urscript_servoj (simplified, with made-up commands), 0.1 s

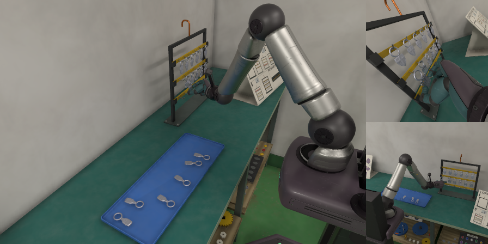R joints 17 44 -9 107 15 -45 70, 639 -274 976, 92 3 -40, 7 -99 8, 16, tips 17 25 107, 17 68 108, 6 45 63, -10 42 56, -22 42 51. Torso joints 675. Base. Camera 148 719 1496, 40 -74 -54, -89 -46 -1
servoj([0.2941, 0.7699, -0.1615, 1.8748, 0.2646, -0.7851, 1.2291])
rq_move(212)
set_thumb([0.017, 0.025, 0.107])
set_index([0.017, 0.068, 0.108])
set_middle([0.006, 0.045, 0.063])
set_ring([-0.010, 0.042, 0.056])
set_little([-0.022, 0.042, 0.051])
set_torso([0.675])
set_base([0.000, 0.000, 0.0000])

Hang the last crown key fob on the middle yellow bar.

servoj([0.2616, 0.7976, -0.1691, 1.7985, 0.4431, -0.7365, 1.1987])
rq_move(251)
set_thumb([0.018, 0.036, 0.103])
set_index([0.019, 0.057, 0.103])
